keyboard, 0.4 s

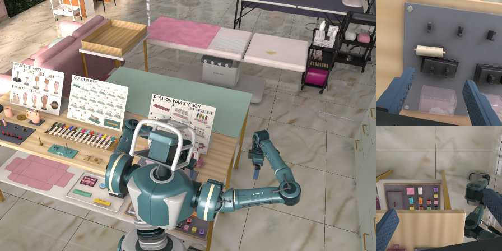R 379 1225 1174, 2 100 0, -9 0 -100, 110. L 33 1412 1299, 0 100 0, -91 0 42, 64. Base. Camera 1466, 2 63 77, 100 -4 0

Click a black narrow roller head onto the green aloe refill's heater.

L> d1 f27 w1
